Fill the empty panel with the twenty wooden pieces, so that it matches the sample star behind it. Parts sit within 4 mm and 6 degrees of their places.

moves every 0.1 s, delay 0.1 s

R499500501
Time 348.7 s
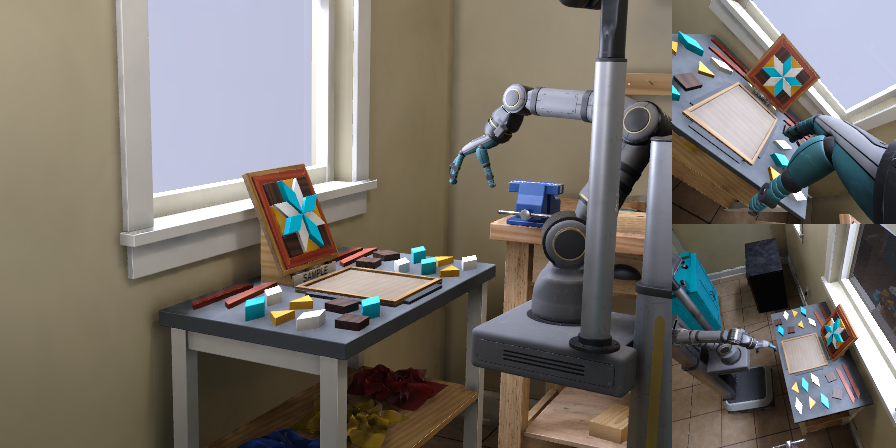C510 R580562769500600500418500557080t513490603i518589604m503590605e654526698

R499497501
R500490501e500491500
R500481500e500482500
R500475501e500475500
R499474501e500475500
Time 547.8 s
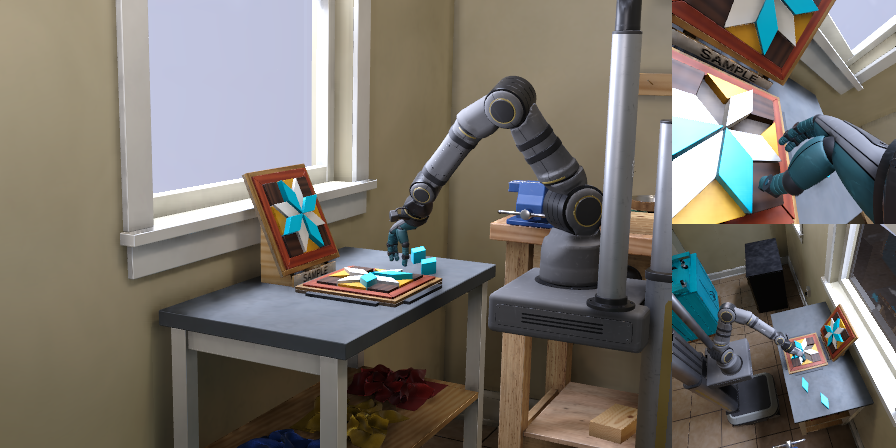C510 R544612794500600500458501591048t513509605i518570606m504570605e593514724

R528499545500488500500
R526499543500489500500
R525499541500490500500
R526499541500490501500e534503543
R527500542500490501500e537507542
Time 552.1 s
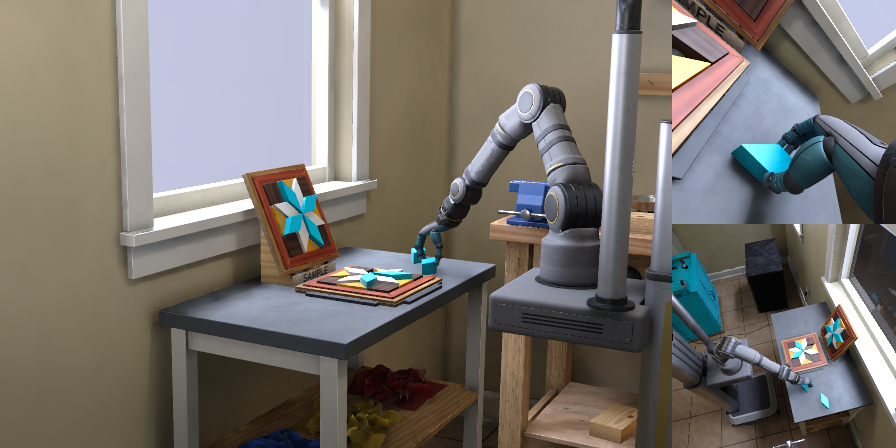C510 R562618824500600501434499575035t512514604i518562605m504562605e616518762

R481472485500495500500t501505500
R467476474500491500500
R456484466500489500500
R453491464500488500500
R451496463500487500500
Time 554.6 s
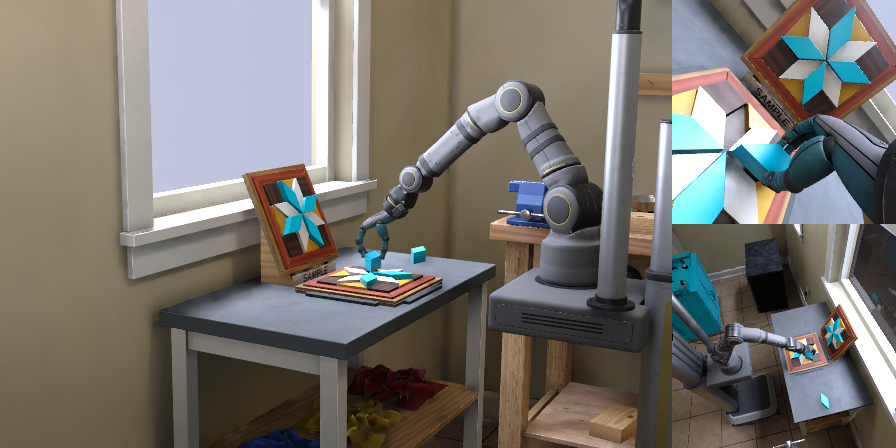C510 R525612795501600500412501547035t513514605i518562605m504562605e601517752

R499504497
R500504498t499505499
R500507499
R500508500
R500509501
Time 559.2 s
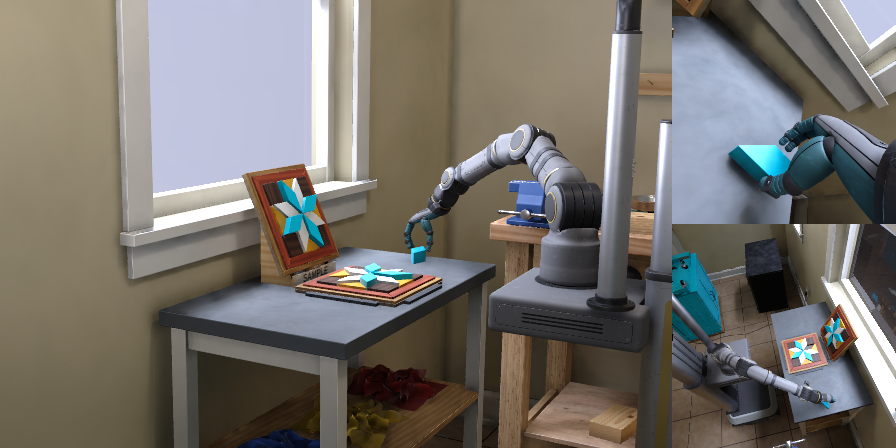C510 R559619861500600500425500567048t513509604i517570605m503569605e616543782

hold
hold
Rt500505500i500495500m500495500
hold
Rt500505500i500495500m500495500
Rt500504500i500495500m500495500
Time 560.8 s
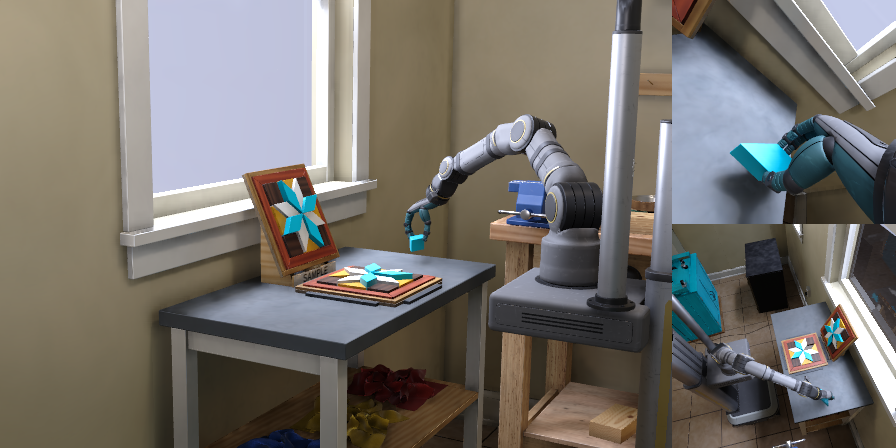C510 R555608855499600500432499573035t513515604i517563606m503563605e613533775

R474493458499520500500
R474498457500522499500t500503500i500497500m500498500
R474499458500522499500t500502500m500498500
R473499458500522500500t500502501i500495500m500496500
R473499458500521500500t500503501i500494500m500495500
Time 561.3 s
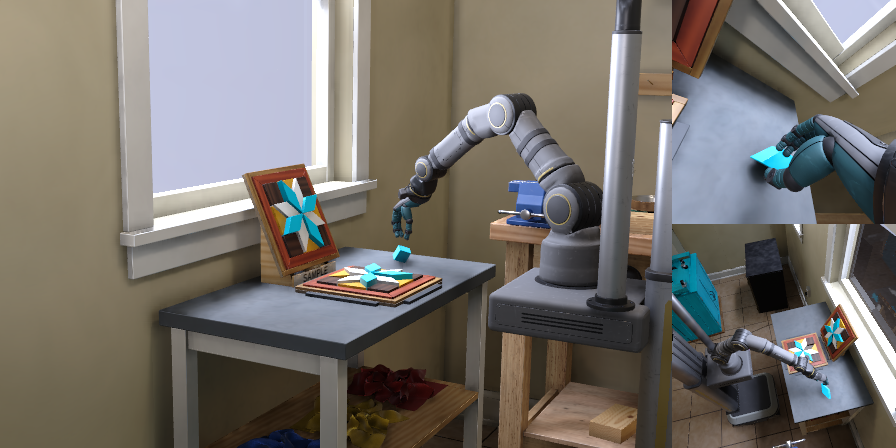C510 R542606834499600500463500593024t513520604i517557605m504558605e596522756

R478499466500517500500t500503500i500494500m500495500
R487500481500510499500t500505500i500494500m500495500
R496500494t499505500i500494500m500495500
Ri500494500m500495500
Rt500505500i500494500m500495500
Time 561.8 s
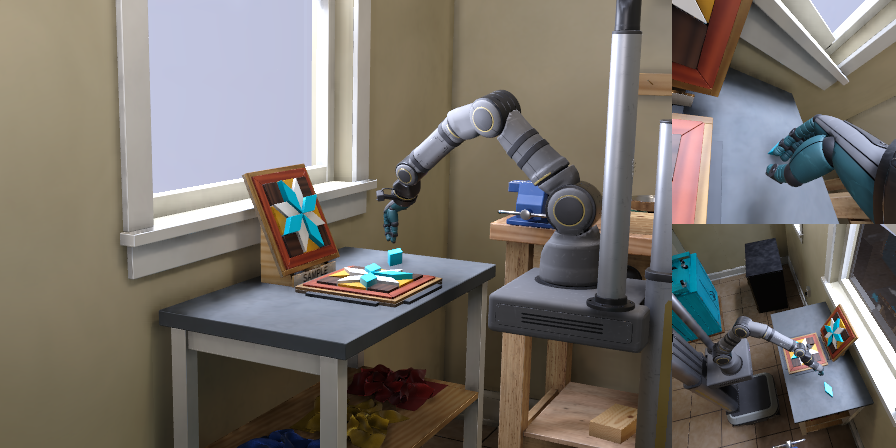C510 R538606827500600500475500597011t513526605i517548606m504551605e588522746

R500500500500500500500t500505500i500494500m500495500
Rt500505500i500495500m500495500
R501499503500499500500t500497500i500507500m500505500
R502497508500495500500t500490500i500513500m500513500
R503497515500490500500t500484500i500520500m500515500
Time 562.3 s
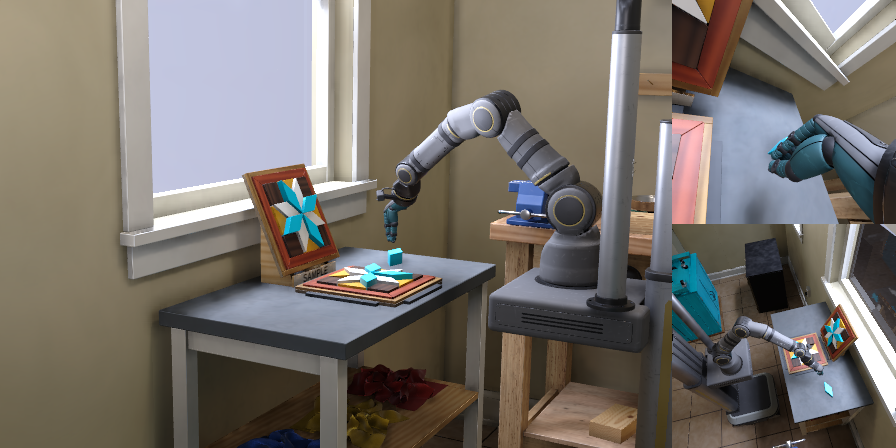C510 R538606828500600500473500596011t513527605i517549606m503552605e589522747

R504502523500486500500t500482500i500520500m500517500
R505507528500483500500m500513500
R506511531500481500500m500508500
R506512531500480500500
R505512532500480500500
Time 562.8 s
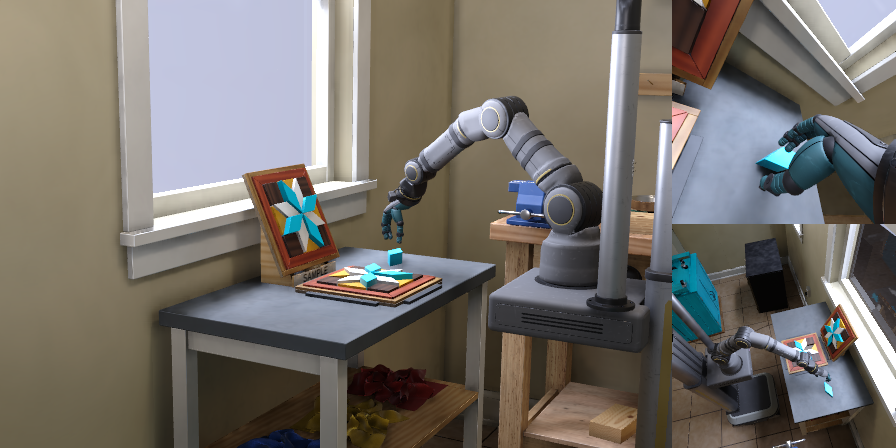C510 R540609840501600500448500586047t513509605i517569606m503569605e597527762

R505512530500480501500
R505511528500482501500
R505509524500485501500
R503507518500489501500
R502505512500493501500
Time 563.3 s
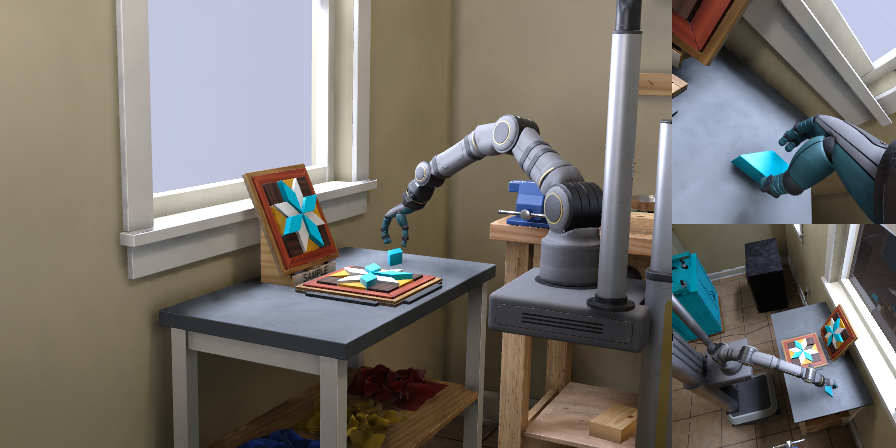C510 R542614852500600500428500569048t513509605i517569606m503570605e606539777

R501503506500496500500
hold
hold
hold
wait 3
R500505500
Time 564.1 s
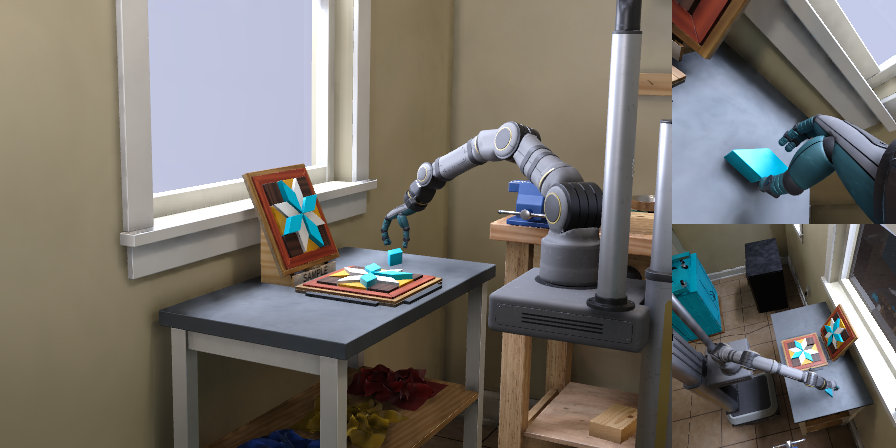C510 R542614853500600500425500566048t513509605i517569606m503570605e607541778

R500511499500499501500
R500515499
R500513500
R500508500
hold
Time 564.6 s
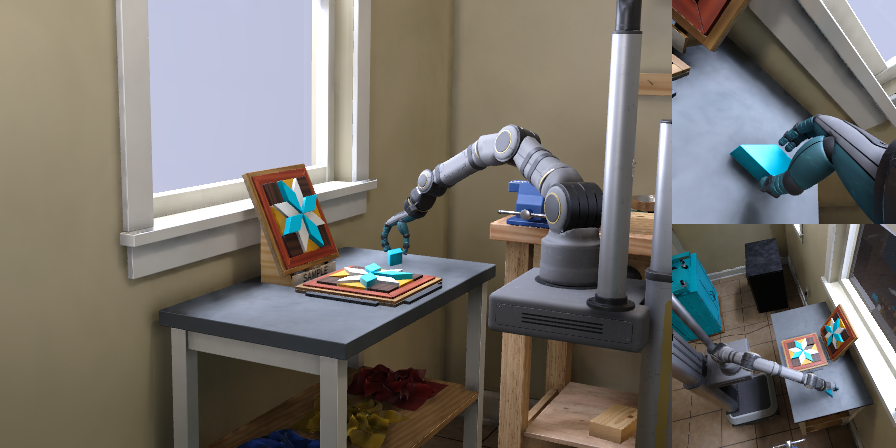C510 R542620853499600500425500566048t513509605i517569606m503570605e607543779

hold
R500500500
hold
Rt500503500i500498500m500497500
Rt500506500i500496500m500495500
Rm500495500
Rt500504500i500494500m500495500
Rt500504500i500494500m500495500
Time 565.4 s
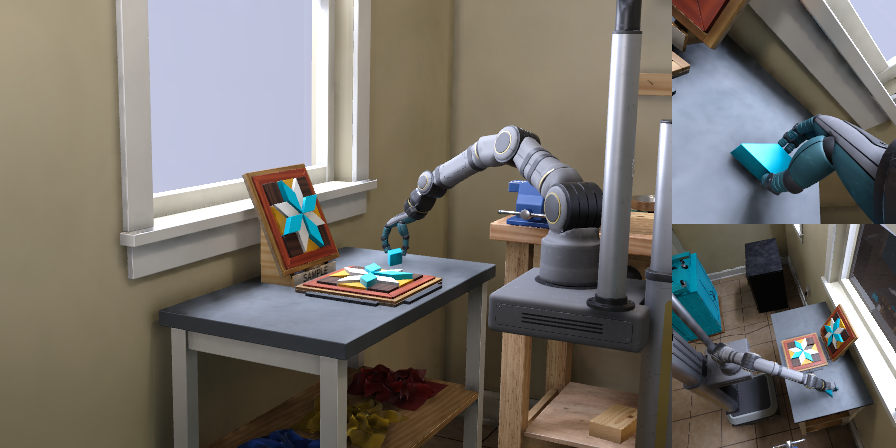C510 R542620853499600500425500566037t513514605i517565606m503564605e607543779

Rt500505500i500493500m500495500
Rt500501499i500497499m500499499
Rt500505499i500496499
R500498500i500497499
R500487500500500499500t500506499m500499500
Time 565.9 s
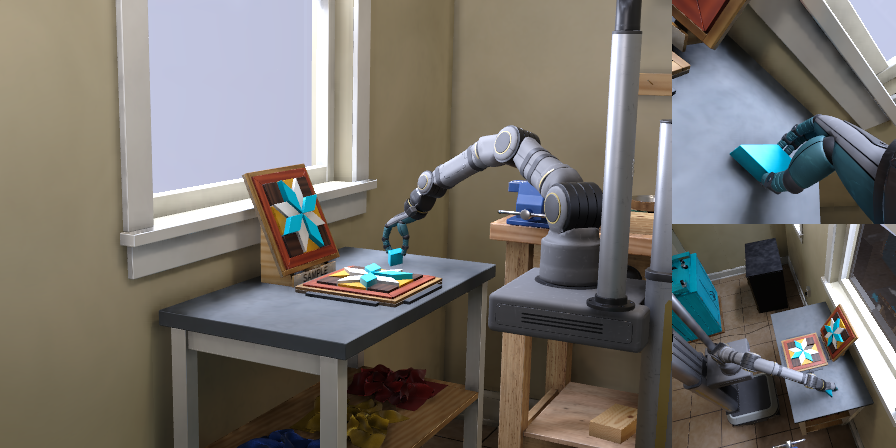C510 R542620853499600500425500566035t513514605i517561606m503562605e607543779

R499474498500501499500i500496499
R494465489500506499500
R489466477500512500500
R485476468500518500500
R484487463500520500500
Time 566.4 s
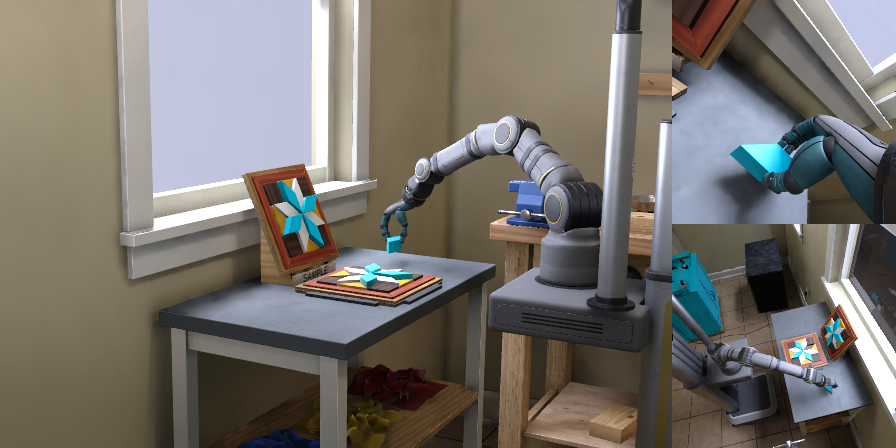C510 R539607847500600500434500575035t512514604i518561605m503562605e603532771

R483496462500521499500
R483499462500522499500
R482499462500522500500
R482499462500522500500
R482499462500521499500
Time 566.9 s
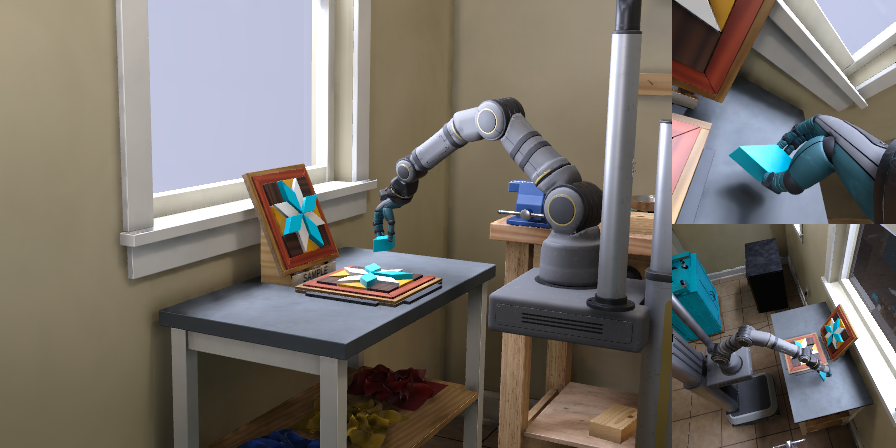C510 R532606831500600500460500591035t512514604i518561605m503562605e589525751

R482500462500522499500
R483500462500522499500
R483500462501522500500t502505500m500498500
R482499462501521500500
R482500461500521499500
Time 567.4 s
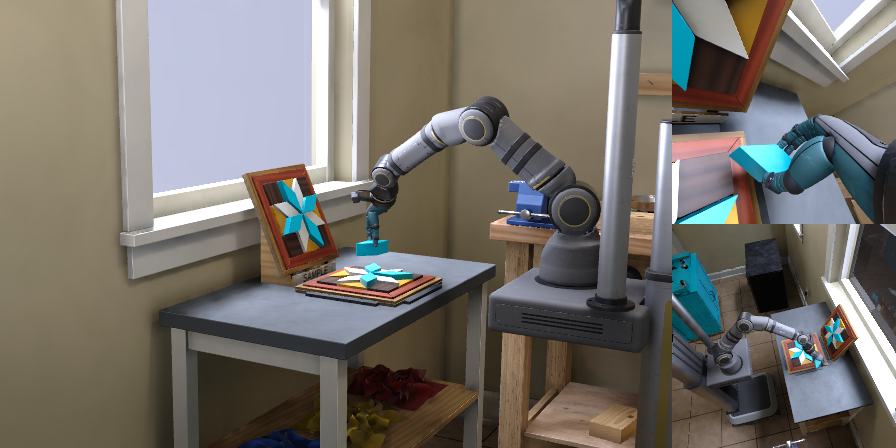C510 R525606813500600500493500600035t513514604i518561605m503562605e579527735

R482500462499521499500
R483501462500522499500
R483501462500522500500
R483500462500521500500
R484501465499519500500t499505500
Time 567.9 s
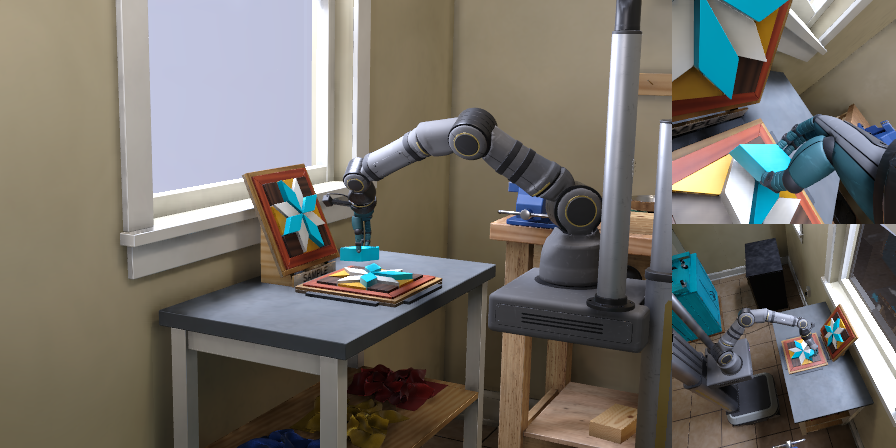C510 R516606795500600500527499596035t514514605i518561605m503562605e572534726

R486502469499517500500
R490505476499514500500
R493507484500510500500
R496506492
hold
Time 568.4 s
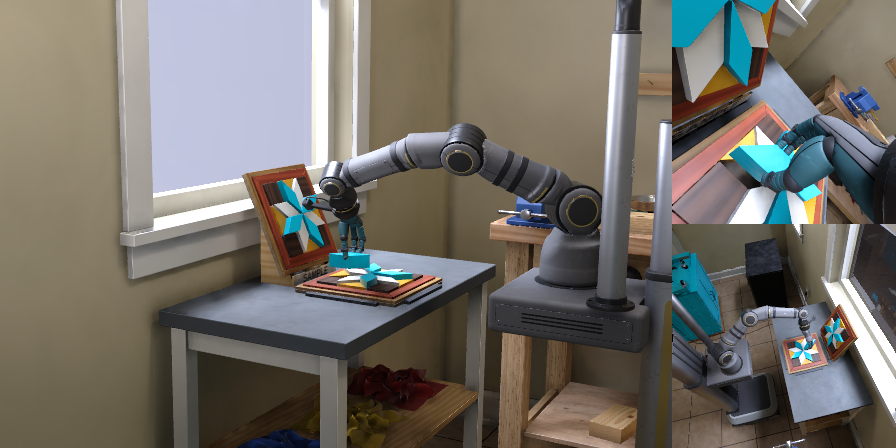C510 R511608783500600500549500587035t513514605i518561605m503562605e568541724

hold
R501499501
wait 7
R501499501
hold
hold
R502500502499502500500
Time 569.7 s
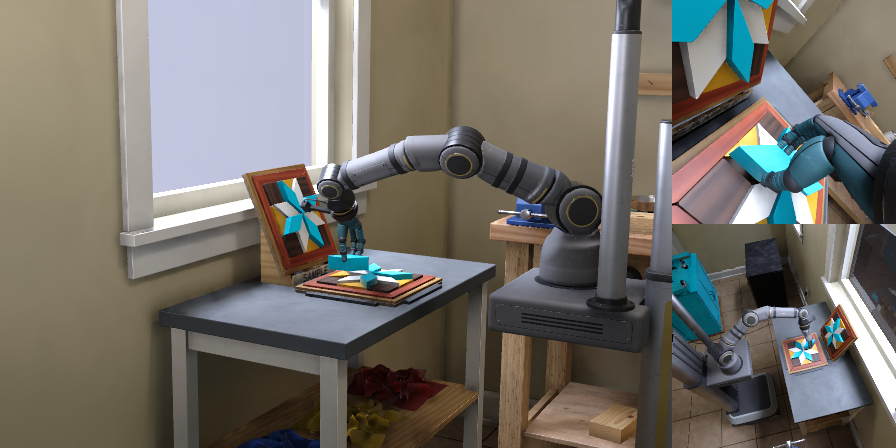C510 R511608783500600500549500587035t513514605i518561605m503562605e568541724

R502502503499502501500
R502507503499502501500
R501511501
R503510499
R504506499
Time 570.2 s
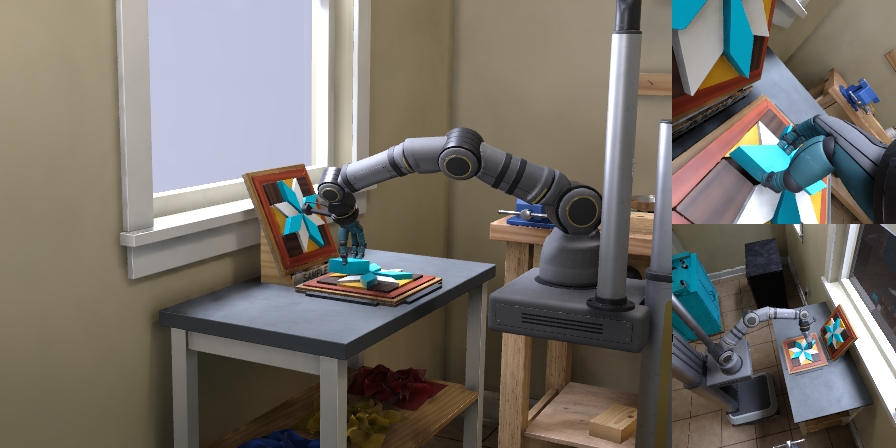C510 R512612783499600499551501586035t513514605i518561605m503562605e568542725

R504503499
R502504500
R501506501
R500508501
R499508501
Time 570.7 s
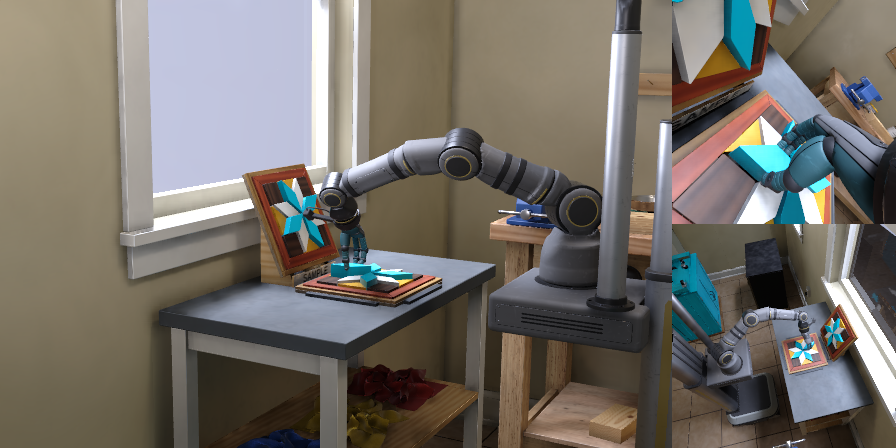C510 R513614783499600499551501586035t513514605i518561605m503562605e568543724

R498508501
hold
R500502501
hold
hold
R500500500t500503500i500498500m500499500
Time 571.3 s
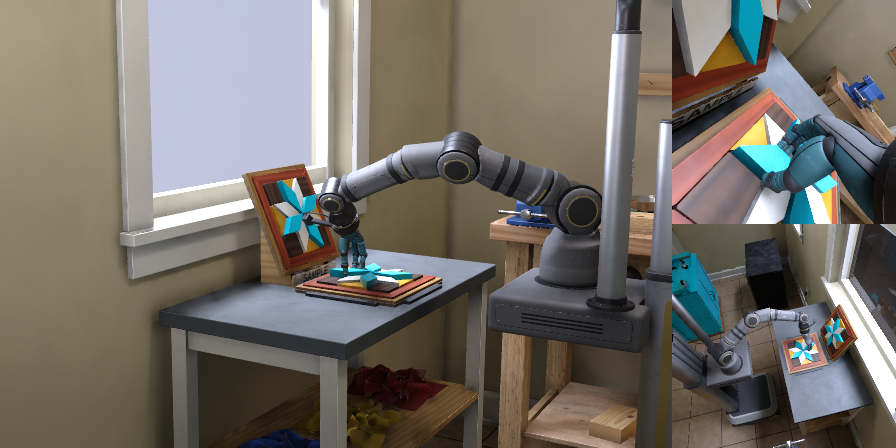C510 R512617783499600499551501586035t513514605i518561605m503562605e567544725

Rt499500500i500499500m500499500
Rt500499500i500501500m500501500
Rt500498500i500502500m500502500
R501500501t500498500i500503500m500503500
R501498501t500497500i500503500m500503500
R501486501t500496500i500506500m500506500
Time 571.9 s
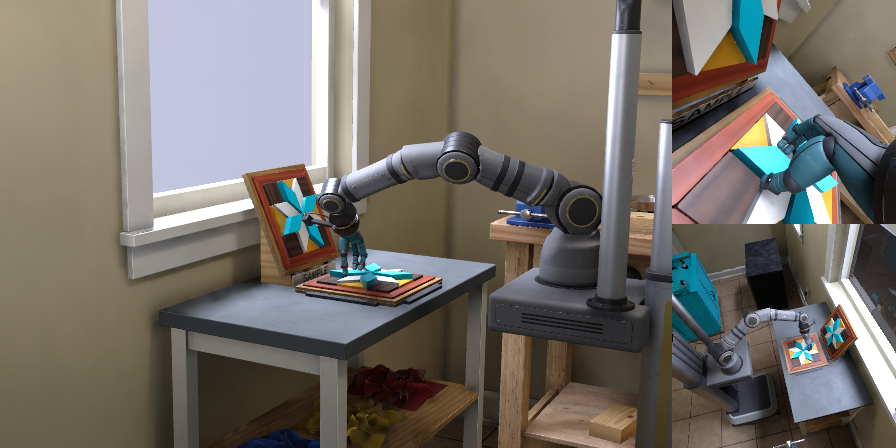C510 R512617783499600499551501586042t512510605i518565605m503565606e567544725

R501472499501500499500
R503460490t500499500
R506455479t500500499
R510458465i500501500
R512464456
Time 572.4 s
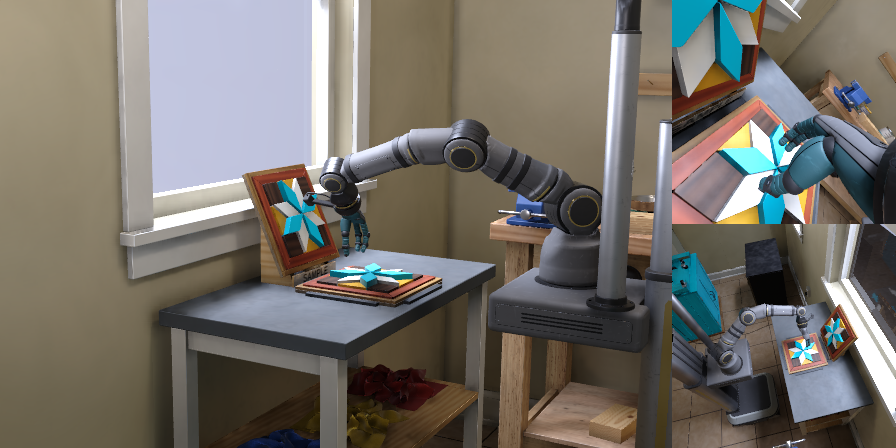C510 R514600776500600500551500586048t513509605i518569605m503570606e572535720

R513473453
R512479456
R510484465
R507489475
R504494487
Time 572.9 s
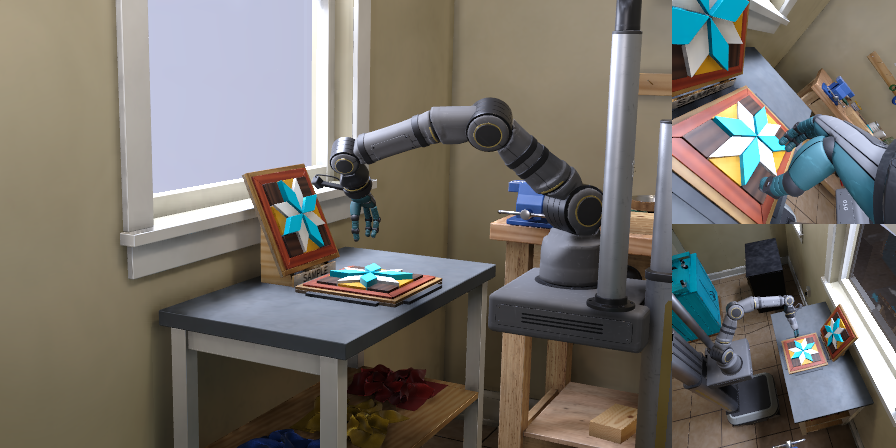C510 R519591757500600500551500586048t512509604i518569605m503570606e581525711

hold
R501499500
hold
hold
hold
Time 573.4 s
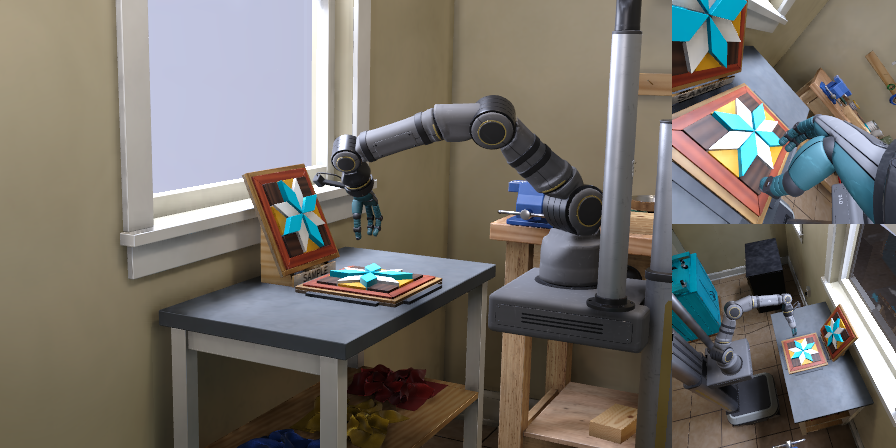C510 R519590756500600500551500586048t512509604i518569605m503570606e581525710

hold
hold
hold
hold
hold
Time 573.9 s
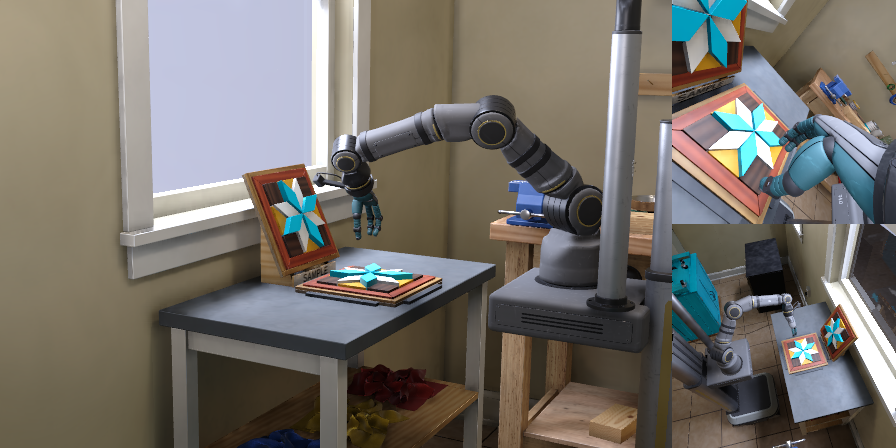C510 R519590756500600500551500586048t512509604i518569605m503570606e581525710

done
